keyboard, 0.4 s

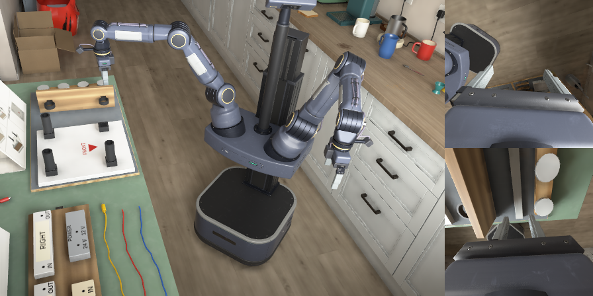R -423 942 1573, 0 100 0, -34 0 94, 42. L 464 932 1052, 0 100 0, -1 0 -100, 110. Base. Camera 1879, 6 63 78, 100 -9 0

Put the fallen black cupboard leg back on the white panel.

R> a4 f37 s2 x6
